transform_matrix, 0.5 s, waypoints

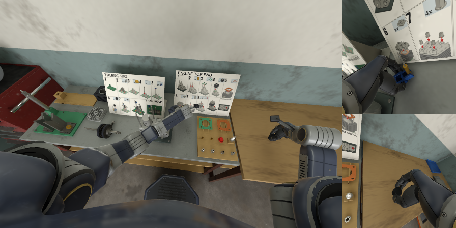R 389 -473 201, 0 0 -100, 79 -61 0, 21, tips 15 27 124, 23 63 125, 6 64 125, -10 43 56, -22 42 51. L 577 18 21, 0 0 -100, -85 -52 0, 30, tips 15 -22 125, 24 -67 125, 6 -67 125, -10 -40 65, -22 -39 59. Base. Camera 105 6 730, 56 6 -82, 11 -99 0
right matrix: 0.609 0.793 0.001 0.389 0.793 -0.609 -0.001 -0.473 0.000 0.002 -1.000 0.201; gripper: 0.021; thumb: 0.015 0.027 0.124; index: 0.023 0.063 0.125; middle: 0.006 0.064 0.125; ring: -0.010 0.043 0.056; little: -0.022 0.042 0.051
left matrix: 0.523 -0.853 0.004 0.577 -0.853 -0.523 0.002 0.018 0.001 -0.004 -1.000 0.021; gripper: 0.030; thumb: 0.015 -0.022 0.125; index: 0.024 -0.067 0.125; middle: 0.006 -0.067 0.125; ring: -0.010 -0.040 0.065; little: -0.022 -0.039 0.059
base: 0.000 0.000 0.000

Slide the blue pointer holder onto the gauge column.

right matrix: 0.609 0.793 0.001 0.389 0.793 -0.609 -0.002 -0.473 -0.001 0.002 -1.000 0.201; gripper: 0.007; thumb: 0.015 0.042 0.120; index: 0.022 0.056 0.123; middle: 0.006 0.055 0.122; ring: -0.010 0.044 0.056; little: -0.021 0.041 0.051
left matrix: 0.522 -0.853 0.004 0.577 -0.853 -0.522 0.002 0.018 0.001 -0.004 -1.000 0.021; gripper: 0.013; thumb: 0.018 -0.053 0.115; index: 0.022 -0.050 0.121; middle: 0.006 -0.056 0.120; ring: -0.010 -0.040 0.060; little: -0.020 -0.040 0.054
